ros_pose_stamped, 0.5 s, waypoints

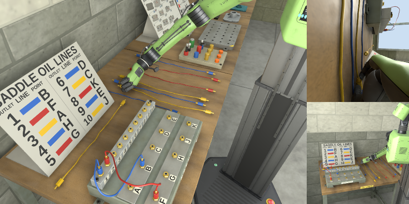R 307 -618 2, 51 -60 -62, 76 65 1, 4, tips 17 33 105, 18 61 107, 6 43 69, -10 41 61. Base. Camera 883 109 706, -56 -50 -65, -68 73 3
pose: {position: {x: 0.3069, y: -0.6181, z: 0.0025}, orientation: {x: 0.379, y: 0.816, z: -0.180, w: 0.398}}
gripper: {position: 0.0038}
thumb: {thumb_x: 0.0174, thumb_y: 0.0334, thumb_z: 0.1053}
index: {index_x: 0.0180, index_y: 0.0611, index_z: 0.1073}
middle: {middle_x: 0.0063, middle_y: 0.0433, middle_z: 0.0687}
ring: {ring_x: -0.0102, ring_y: 0.0415, ring_z: 0.0608}
base: {forward: 0.0000, left: 0.0000, turn_left: 0.000}

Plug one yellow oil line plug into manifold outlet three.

pose: {position: {x: 0.3028, y: -0.6200, z: 0.0087}, orientation: {x: 0.367, y: 0.824, z: -0.179, w: 0.393}}
gripper: {position: 0.0000}
thumb: {thumb_x: 0.0200, thumb_y: 0.0503, thumb_z: 0.0965}
index: {index_x: 0.0217, index_y: 0.0429, index_z: 0.0974}
middle: {middle_x: 0.0063, middle_y: 0.0438, middle_z: 0.0662}
ring: {ring_x: -0.0102, ring_y: 0.0420, ring_z: 0.0588}
base: {forward: 0.0001, left: 0.0000, turn_left: 0.000}
